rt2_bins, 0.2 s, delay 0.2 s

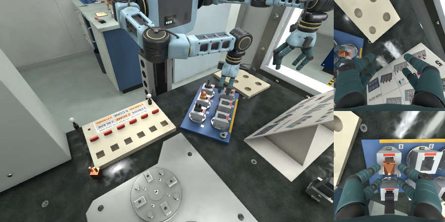R 469 23 81, 0 -1 -100, 52 -85 1, 35, tips 19 -26 131, 19 26 131, -19 25 131, -19 -25 131. L 600 202 200, 0 0 -100, 66 75 0, 60, tips 19 38 131, 19 -38 131, -19 -38 131, -19 38 131. Base. Camera 819 -531 548, -59 39 -71, 57 82 -2

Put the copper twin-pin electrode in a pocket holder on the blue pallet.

0 128 121 155 128 128 125 175 128 128 128 128 128 128 128 128 128 128 128 128 128 128 128 128 128 128 119 128 128 128 128 128 128 128 128 128 128 128 128 128 128 128
